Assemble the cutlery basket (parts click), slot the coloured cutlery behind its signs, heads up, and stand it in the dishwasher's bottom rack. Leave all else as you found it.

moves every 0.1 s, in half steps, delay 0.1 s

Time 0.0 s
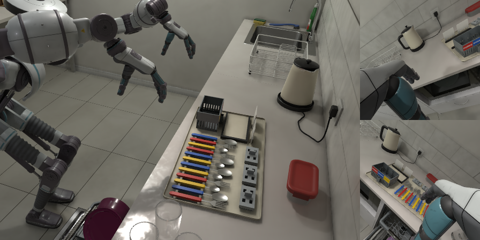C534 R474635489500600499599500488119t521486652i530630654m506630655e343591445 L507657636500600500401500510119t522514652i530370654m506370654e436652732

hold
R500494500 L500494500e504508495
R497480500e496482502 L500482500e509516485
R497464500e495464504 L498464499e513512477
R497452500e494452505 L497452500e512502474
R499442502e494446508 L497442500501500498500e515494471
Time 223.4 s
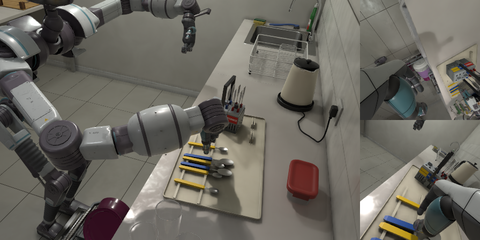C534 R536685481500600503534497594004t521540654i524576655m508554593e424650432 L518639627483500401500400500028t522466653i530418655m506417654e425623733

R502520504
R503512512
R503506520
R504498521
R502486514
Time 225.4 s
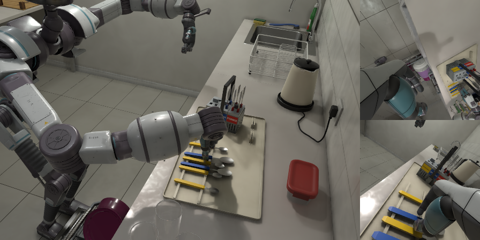C534 R536691480500600503534497594004t521540654i524576655m508554593e423653432 L518639627483500401500400500028t522466653i530418655m506417654e425624733

R501512506
R500508503
R500504503
hold
Rt500505500i500496500
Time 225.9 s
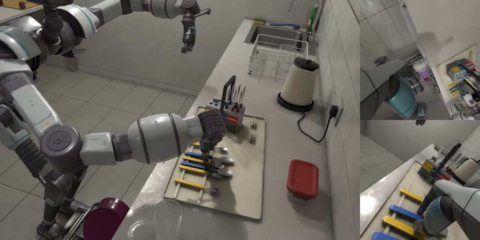C534 R537693481500600503534497594004t521540654i524576655m508554593e423654433 L518639627483500401500400500028t522466653i530418655m506417654e425624733

Rt500506500i500495500
Rt500506500i500495500
Rt500502499i500498499
Rt500506498i501494498m500500499
Rt501509497i502491497m500499496
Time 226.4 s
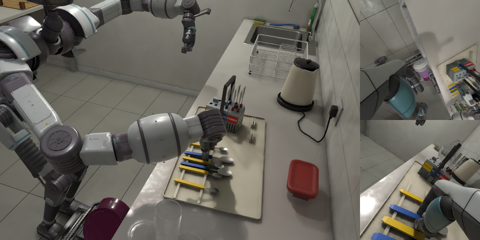C534 R536693481500600503534497594000t521543654i524573655m508554593e423654433 L518639627483500401500400500028t522466653i530418655m506417654e425624733

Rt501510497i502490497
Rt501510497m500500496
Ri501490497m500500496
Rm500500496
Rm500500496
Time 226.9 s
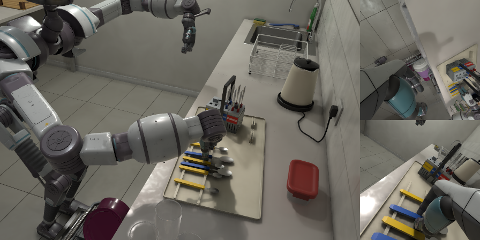C534 R537694481500600503534497594000t521544653i524573655m508554587e423654433 L518639627483500401500400500028t522466653i530418655m506417654e425624733

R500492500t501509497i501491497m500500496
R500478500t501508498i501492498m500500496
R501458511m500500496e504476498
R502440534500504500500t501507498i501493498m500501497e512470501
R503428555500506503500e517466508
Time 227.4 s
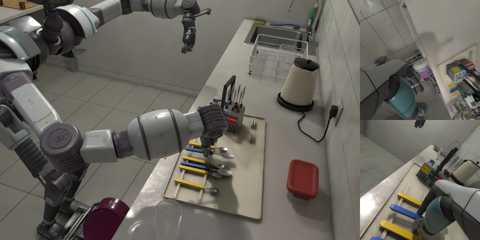C534 R537688483500600503534497594000t521544653i524573655m508554581e424652433 L518639627483500401500400500028t522466653i530418655m506417654e425624733

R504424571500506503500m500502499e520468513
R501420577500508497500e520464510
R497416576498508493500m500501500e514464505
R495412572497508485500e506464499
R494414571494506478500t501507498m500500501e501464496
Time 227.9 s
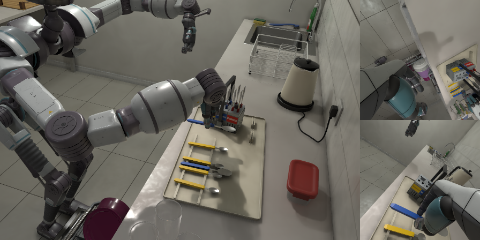C534 R537667501503600501541498591000t521544653i524572655m509556579e428643435 L518639627483500401500400500028t522466653i530418655m506417654e425624733

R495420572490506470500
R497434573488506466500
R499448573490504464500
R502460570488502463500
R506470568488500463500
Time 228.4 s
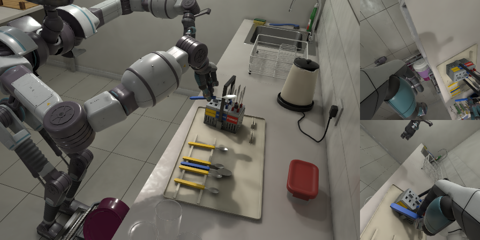C534 R538649519531595491544494590000t521544653i524572655m509556580e429634434 L518639627483500401500400500028t522466653i530418655m506417654e425624733

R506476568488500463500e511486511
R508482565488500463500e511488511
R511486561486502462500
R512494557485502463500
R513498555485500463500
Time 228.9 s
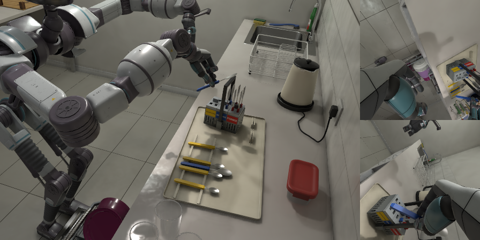C534 R542642536560577479543491590000t521544653i524572655m509556580e432631437 L518639627483500401500400500028t522466653i530418655m506417654e425624733

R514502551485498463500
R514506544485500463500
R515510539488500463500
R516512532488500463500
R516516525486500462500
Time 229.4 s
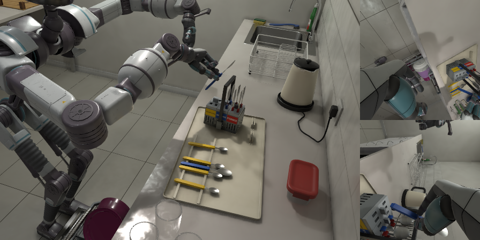C534 R547642548581551471540489591000t521544653i524572655m509556580e437638443 L518639627483500401500400500028t522466653i530418655m506417654e425624733

R517520521484500462500e503554515
R518526516485500463500e501560516
R518526509486500462500e495568514
R519530505486500462500
R520530500486500462500
